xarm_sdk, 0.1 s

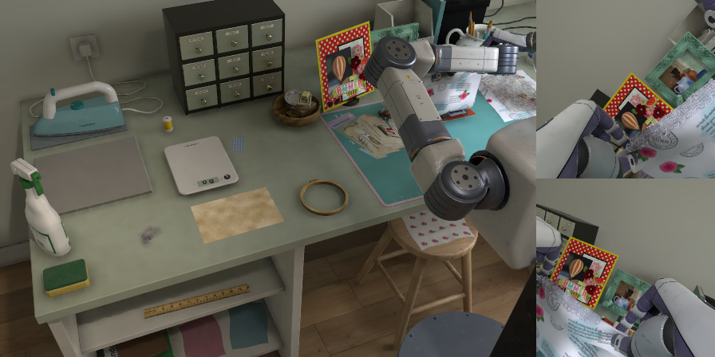R 562 -220 520, 29 47 -84, 86 25 44, 0, tips 16 35 125, 17 50 125, 6 44 65, -10 42 57, -21 41 52. L 549 -55 519, 40 31 -86, -89 -10 -45, 0, tips 15 -39 123, 16 -56 125, 6 -45 65, -10 -42 58, -22 -41 53. Base. Camera -548 853 1344, 69 -26 -67, -35 -94 -1
right.set_servo_cartesian([562.0, -219.7, 519.9, 152.3, -19.3, 116.1])
right.set_gripper_position(0)
right.move_thumb(16.3, 35.0, 124.7)
right.move_index(16.8, 50.2, 125.1)
right.move_middle(6.4, 44.1, 64.8)
right.move_ring(-10.3, 41.9, 57.5)
right.move_little(-21.4, 40.8, 52.2)
left.set_servo_cartesian([549.1, -55.1, 519.0, -152.6, 13.6, -76.6])
left.set_gripper_position(0)
left.move_thumb(14.9, -39.2, 123.4)
left.move_index(16.1, -56.5, 124.9)
left.move_middle(6.4, -44.8, 64.9)
left.move_ring(-9.8, -41.9, 57.7)
left.move_little(-21.7, -41.5, 52.8)
base.move(0.0, 0.0, 0.0)

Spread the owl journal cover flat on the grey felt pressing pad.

right.set_servo_cartesian([588.7, -201.3, 565.7, 145.7, -16.9, 117.6])
right.move_thumb(15.4, 42.2, 122.7)
right.move_index(18.0, 42.1, 122.0)
right.move_middle(6.4, 44.0, 64.8)
right.move_ring(-10.4, 41.9, 57.4)
right.move_little(-21.0, 40.8, 52.2)
left.set_servo_cartesian([577.0, -36.1, 564.8, -146.1, 12.2, -75.2])
left.move_thumb(16.0, -41.4, 122.9)
left.move_index(17.2, -51.4, 123.9)
left.move_middle(6.3, -44.9, 64.3)
left.move_ring(-10.0, -42.2, 56.8)
left.move_little(-21.4, -41.5, 52.9)
